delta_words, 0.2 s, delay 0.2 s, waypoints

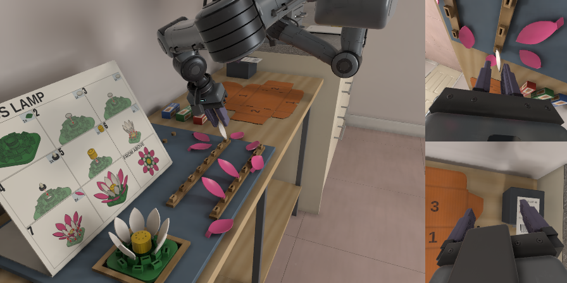R 113 380 1567, -48 79 39, 20 -33 92, 94. L 21 428 958, 38 87 31, -89 25 39, 23. Base. Camera 512, 0 46 89, 100 0 0

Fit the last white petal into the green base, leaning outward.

R right 0 L right 2 down 9 near 1 tipaway 0 close 23 B500500500
